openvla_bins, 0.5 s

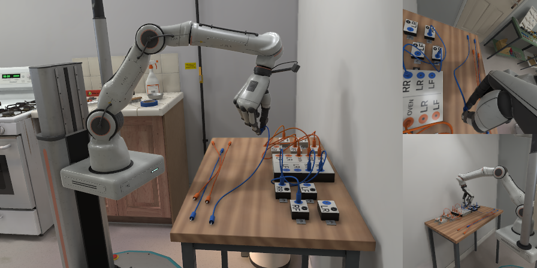R 216 -21 1251, 23 81 55, -71 52 -47, 0, tips 21 53 176, 23 80 178, 9 64 89, -15 61 79, -32 60 72. Base. Camera 1347, -6 -96 -28

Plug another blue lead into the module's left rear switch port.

158 140 83 79 100 85 0 128 128 128 128 128 128 128 128 128 128 128 128 128 128 128 128 128 128
